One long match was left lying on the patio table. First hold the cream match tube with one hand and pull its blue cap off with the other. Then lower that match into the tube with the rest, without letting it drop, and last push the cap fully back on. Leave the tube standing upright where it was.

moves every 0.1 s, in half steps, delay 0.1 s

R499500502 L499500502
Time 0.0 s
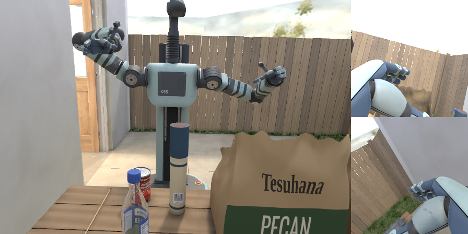C513 R433486447551520416414503449080t513490603i518589604m503590605r489590602e382475536 L581510457416521450462543582081t513510603i518411604m503411605r489410602e616542564

R499506502 L499506502
R499520502e500518500 L499520502e500518500
R499536502e500536500 L499536502e500536500
R500548500e500544500 L500546500e500544500
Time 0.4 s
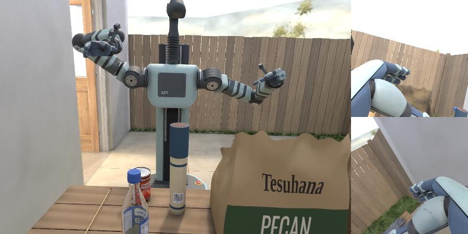C513 R433490447551520416414503449080t513490603i518589604m503590605r489590602e382479536 L581514457416521450462543582081t513510603i518411604m503411605r489410602e615546565

R500552500e499544498 L500550500e499546502
R499546502e498544499 L499548502e499544502
R499542502e500542500 L499542502e500542500
R499534502e499540502 L499534502e501538496
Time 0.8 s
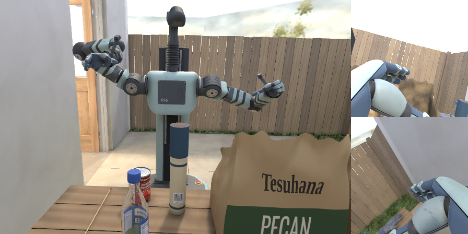C513 R433502447551520416414503449080t513490603i518589604m503590605r489590602e381489535 L581525457416521450462543582081t513510603i518411604m503411605r489410602e615556565

R499522502e501532502 L500522500e504528495
Re501514502
hold
hold
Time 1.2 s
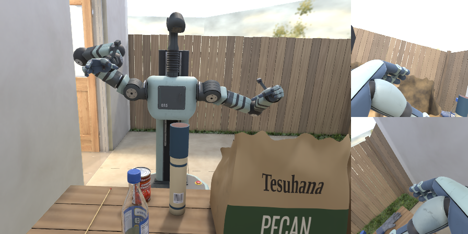C513 R433503447551520416414503449080t513490603i518589604m503590605r489590602e382493536 L581527457416521450462543582081t513510603i518411604m503411605r489410602e616559564

hold
hold
R507510491501496502500 L488500492502498499500
R516522481503492505500 L474500482506496500500
R526536468505486505500 L459500468511494499500
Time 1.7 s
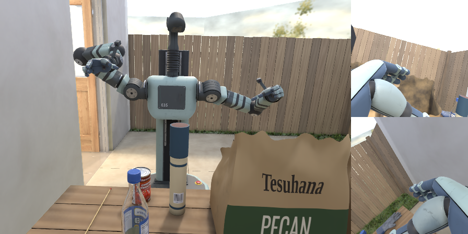C513 R434504446552521417415503447080t513490603i518589604m503590605r489590602e382493534 L580527456416522450461542582081t513510603i518411604m503411605r489410602e617557563

R537546456506482508500 L446500456513490497500
R542554447507478510500 L435500449516488496500
R547560444507476512500 L431500443518488497500
R547560442507476512500 L429500443518488497500
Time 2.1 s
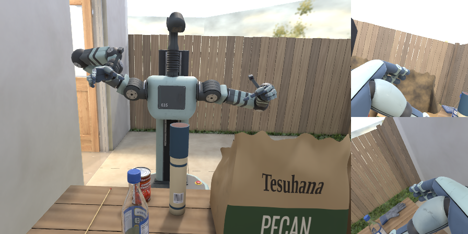C513 R443515436561529427423500436080t513490603i518589604m503590605r489590602e383497525 L568527445421529447456534583081t513510603i518411604m503411605r489410602e621544550

R550560441509474513500 L427500442519488497500
R551562442509474513500 L425498442519488497500
R549562443509476513500 L425498442519488497500
R549560443509476513500 L425500442519488497500
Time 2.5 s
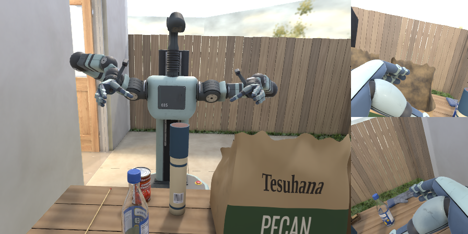C513 R456531421571542443438497421080t513490603i518589604m503590605r489590602e388500513 L550528430427541444448521583081t513510603i518411604m503411605r489410602e618519530

R551560442507474512500 L425500442518488497500
R551560442507474512500 L425498442518488495500
R549560443509476513500 L425500442520488495500
R549560443509476513500 L424500444519488497500
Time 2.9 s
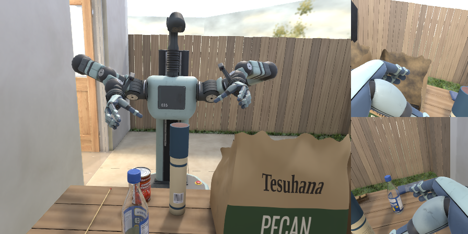C513 R467544408575552460455497411080t513490603i518589604m503590605r489590602e397504500 L535528417434551445441511580081t513510603i518411604m503411605r489410602e600499511

R551560442507476510500 L428500447518488497500
R546554446507478510500 L435500451518490497500
R541546455506482510500 L443500457515490498500
R529532469504486507500 L457500469511492499500
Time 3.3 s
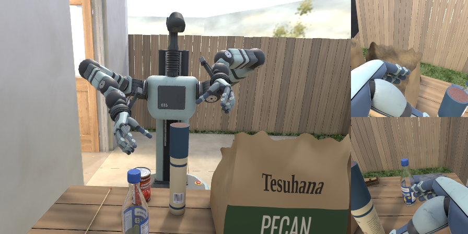C513 R478556396576561476471499404080t513490603i518589604m503590605r489590602e411510489 L521528405440560447434502576081t513510603i518411604m503411605r489410602e578490498

R518520480503492505500 L472498480507496498500
R509510490501496502500 L488500492502498499500
L496500499
L499500502
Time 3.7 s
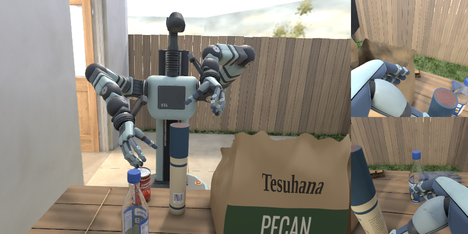C513 R480559393575563481475500403080t513490603i518589604m503590605r489590602e415512486 L517528402442562447433500574081t513510603i518411604m503411605r489410602e572489495

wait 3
L501500502
hold
L501500502
hold
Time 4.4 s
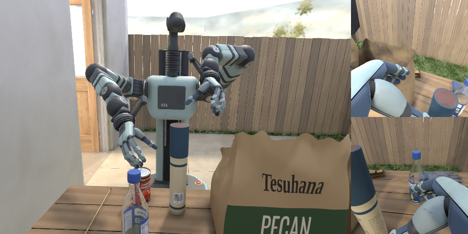C513 R480559393575563481475500403080t513490603i518589604m503590605r489590602e415512486 L517528402442562447433500574081t513510603i518411604m503411605r489410602e572489496

hold
R513510497 L493510494
R527522493 L483522485
R544538485 L472534474
R553546481 L465542468
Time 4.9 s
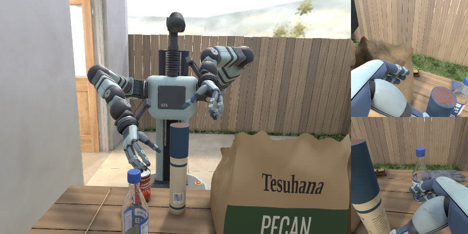C513 R485564391575563481475500403080t513490603i518589604m503590605r489590602e420515483 L514532399442562447433500574081t513510603i518411604m503411605r489410602e568492492

R556548484 L464544465
R554542486t500502501i500498501m500498500r500498500 L463542467t500499501i500502501m500502500r500502500
R544536489t500505501i500495501m500495500r500495500 L470534475t500496501i500505501m500505500r500505500
R535530493t500508501i500492501m500492500r500492500 L476526481t500496501m500505500r500505500
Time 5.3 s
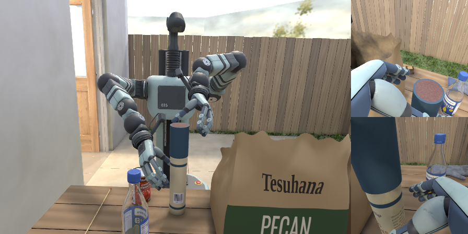C513 R498575387575563481475501403079t513493604i518585605m503586605r490586602e432523479 L506542391442562447433500574081t513508604i518415605m503414605r490414602e559497486

R526522497t500507500m500495500r500495500 L481518486t500494501i500505500m500505500r500505500
R519516497t500505500i500496500m500495500r500495500 L486514490t500494500i500504500m500505500r500505500
Rt500503500i500499500m500499500r500496500 L493508496t500491501i500504501m500502500
R504502501t500514501i500492501m500495500 Lt499500500i500501500m500501500r500501500
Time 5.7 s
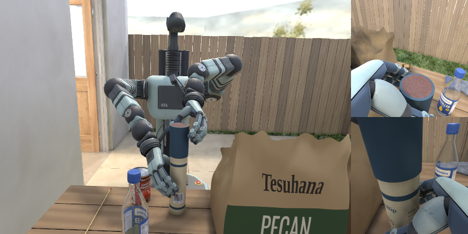C513 R501577387575563481475500403067t513500604i518580606m503581605r490579602e437526478 L503545389442562447433501574068t513500605i518420606m503418605r490419602e555500484

Rt500501500i500498500m500497500 Lt500501500m500501500r500501500
Rt500507500i500496500m500497500
Rt500498499i500502499r500498500 Lm500502500r500502500
Rt500503500i500499500m500496500r500495500 Lt500496500i500504500m500505500r500505500
Rt500504500i500496500m500495500r500495500 Li500505500m500505500r500505500
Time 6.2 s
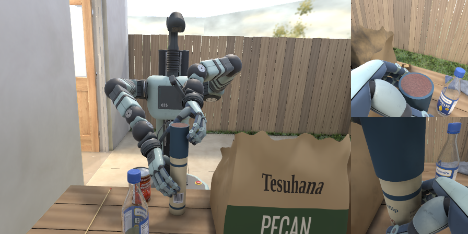C513 R501577387575563481475500403058t513506605i518576605m503577605r490577602e437526478 L503545389442562447433501574067t513501605i518421605m503421605r490421602e555500484

Rm500495500r500495500 Lt500496500i500505500m500505500r500505500
Rm500495500r500495500 Lt500497500i500505500m500505500r500505500
Rt500503500i500496500m500495500r500495500 Lt500497500i500505500m500505500r500505500
Rt500503500i500496500m500495500r500495500 Lt500497500i500505500m500505500r500505500
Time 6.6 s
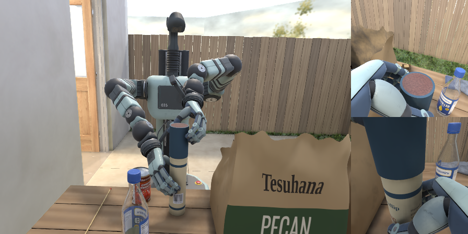C513 R501577387575563481475500403047t513510605i518571606m504570605r490570602e437526478 L503545389442562447433501574056t513496605i518428605m504428605r490428602e555500484

Rt500503500i500496500m500495500r500495500 Lt500497500i500505500m500505500r500505500
Rt500504500i500496500m500495500r500495500 Lt500497500i500505500m500505500r500505500
Rt500499500i500495500m500495500r500495500 Lt500497500i500505500m500505500r500505500
Ri500495500m500501500r500495500 Lt500501500i500501500m499500500r500505500
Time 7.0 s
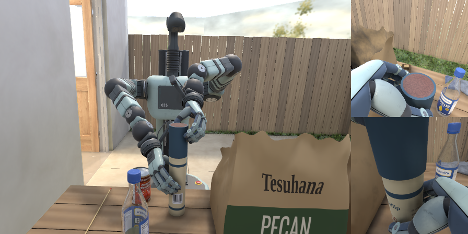C513 R501577387575563481475500403041t513511605i518565606m504565606r490565602e437526478 L503545389442562447433501574049t513494605i518432605m504433605r490434602e555500484

Ri500494500m500501500r500501500 Lt500487499i500506499m500503499r500503500
Ri500494500r500502500 Lt502472496i500513498m500506499
Ri500498500m500499500r500499500 Lt503463491i499519496m501510498r500505499
Rt501515498i500493498m500495499 Lr500506499
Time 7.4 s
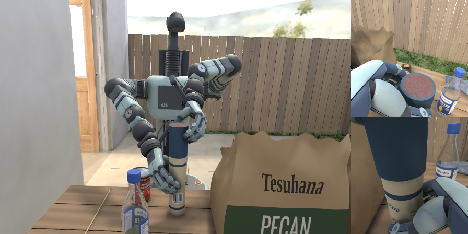C513 R501577387575563481475500403042t513509605i518561606m504566606r490565602e437526478 L503545389442562447433501574046t513492605i518433605m503433605r490436602e555500484

Rt502527494i500487496m500492498r500496499 Lt502464490i499522495m500513497
Rt503532491i499483494m500491497r500495499
Rm500492498 Lr501506499
Rt503532491i499482495m500491498r501494499 L499498502m501513497
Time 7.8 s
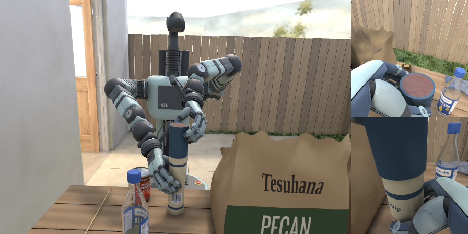C513 R501577387575563481475500403035t514514604i517560605m503563605r489563602e437526478 L503545389442562447433501574045t514491605i517433605m503433605r489437602e555500484

Rt502532490r501494499 L500492500
L501488502502500501500
Ri500481494 L501484502
L501480502
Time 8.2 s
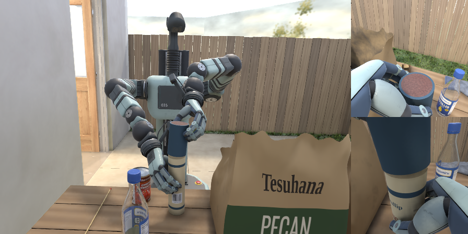C513 R501577387575563481475500403034t514515604i518559605m503564605r489563602e437526478 L503542389442562447433500574045t514491605i517433605m503433605r489437602e555499485

L499474502
L499468502
L499470502t500464490
L499478502
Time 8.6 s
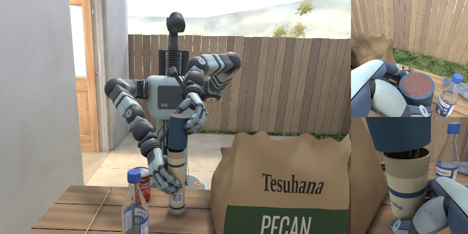C513 R501577387575563481475500403034t514515604i519559605m503564605r489563602e437526478 L503537388442562447433500574045t514491605i517433605m503434605r489437602e554496486

Rt500531490m501490497 L499488502
hold
hold
Rt500524494i499486496m500493498r501495499 L499484502
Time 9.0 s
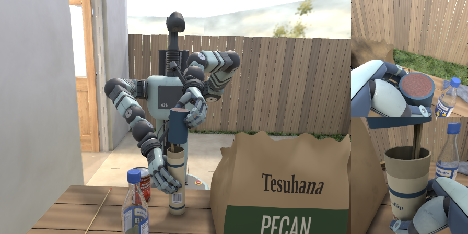C513 R501577387575563481475500403034t514515604i519559605m504564605r489563602e437526478 L503535388442562447433500574045t514491605i517433605m503434605r489437602e554496486

Rt500508499i499495499m500497500r500498500 L499466502t499464490
Rt500499500i500501500m500501500r500501500 L501446504
L504434507e497482512
Rt500501500i500501500m500501500r500501500 L525436523
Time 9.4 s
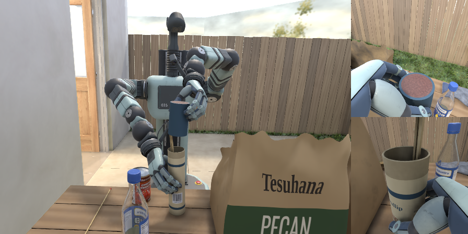C513 R501577387575563481475500403038t514512604i519561605m503565605r489564602e437526478 L503526389442562447433500574045t513491605i517434605m503433605r489437602e553492488

Rt500501500m500501500r500501500 L548450542
Rt500499500i500503500m500503500r500503500 L565466557
Rt499495500i500509500m500507500r500507500 L570478563
R499500502t499492500i499513500m500509500r500509500 L566484560
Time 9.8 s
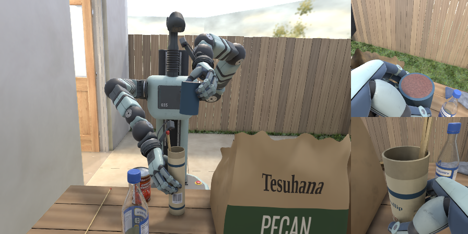C513 R501577387575563481475500403041t514511604i519563605m503567605r489567602e437526478 L514516398442562447433500574045t512491605i518434605m503433605r489437602e568486497

R497498503t499491500i499512500m500510500r500510500 L556486553
R486490504t500491500i499510500m500511500r500511500 L543490541
R473478507t500490500i500510500m500511500r500510500 L527494528
R453462512t500489499i500510499m500511500r500511500e449472511 L513498514
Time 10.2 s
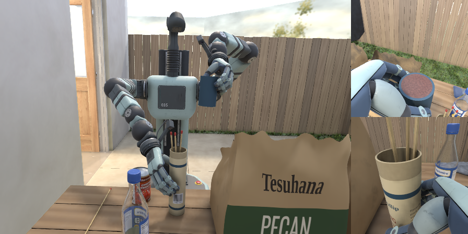C513 R499575387575563481475500403070t513499605i518581606m503582605r489581602e434524479 L526514409442562447433499574045t512491605i518434605m503433605r489437602e579485504

R437450518498500501500t500491499i500509499r500509500
R430450520496492505500
R430460520495482509500 L499500502
R443476517492474512500
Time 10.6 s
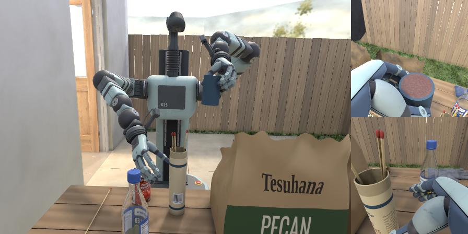C513 R484565391574565483481497402080t513490603i518588605m503589605r489590602e419516483 L526513409442562448433499574045t512491605i518434605m503433605r489437602e580485504

R457492513489472516500
R464498511489470516500
R462498510489468516500 L499500502498500499500
R463500513489468518500
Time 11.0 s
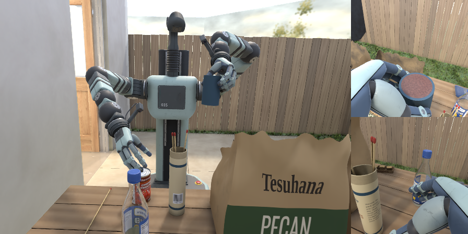C513 R476564394569572493501489401080t513490603i518588605m503589605r489591602e414515485 L526513409442562447433500574045t512491605i518434605m503433605r489437602e580485504

R463500513489470518500
R466500511489470516500
R468502512491470516500
R470504512491470516500
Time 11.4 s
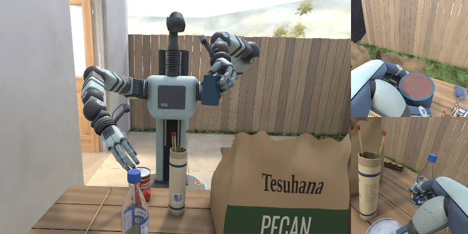C513 R468564396559580502526483405080t513490603i518588605m503589605r489591602e413515486 L526513409442562447433500574045t512491605i518434605m503433605r489437602e580485504

R472504513489470516500
R472506513489470516500
R473506513489470516500
R475508514489470518500
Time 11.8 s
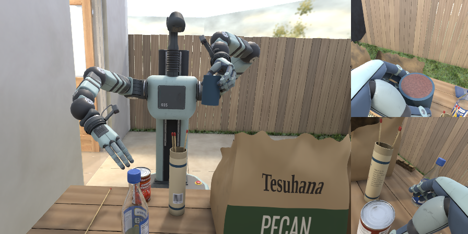C513 R460566399546588508552480417080t513490603i518588605m503589605r489591602e414516485 L526513409442562447433500574045t512491605i518434605m503433605r489437602e580485504

R475508514489468518500
R480508513489468516500
R482510514491470516500
R482512514491470516500
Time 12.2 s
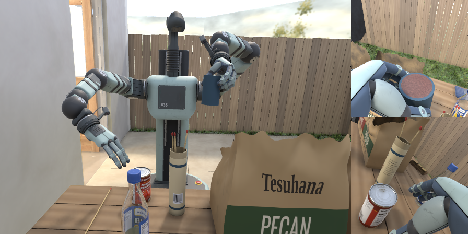C513 R455568402534594509570482431080t513490603i518588605m503589605r489591602e416518484 L526513409442562447433500574045t512491605i518434605m503433605r489437602e580485504

R484514514489470516500
R486514513489470518500
R484514514489470518500
R486514515489470516500
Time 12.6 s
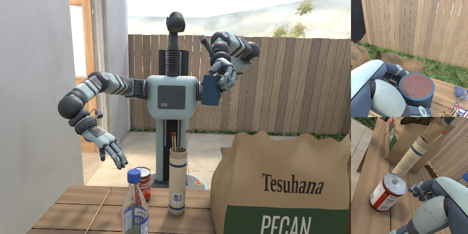C513 R450572405517598507588488453080t513490603i518588605m503589605r489591602e418520482 L526513409442562447433500574045t512491605i518434605m503433605r489437602e580485504

R486514515489470516500
R486514515491472516500
R488512513492474514500
R491510510493480510500
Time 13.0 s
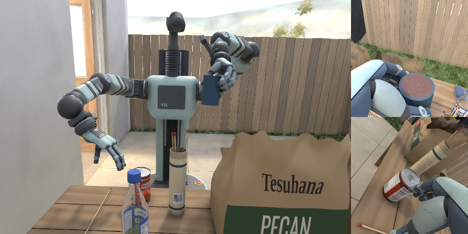C513 R447574407505600503596496472080t513490603i518588605m503589605r489591602e420522482 L526513409442562447433500574045t512491605i518434605m503433605r489437602e580485504

R493506509496488507500
R496502505497494503500
hold
hold
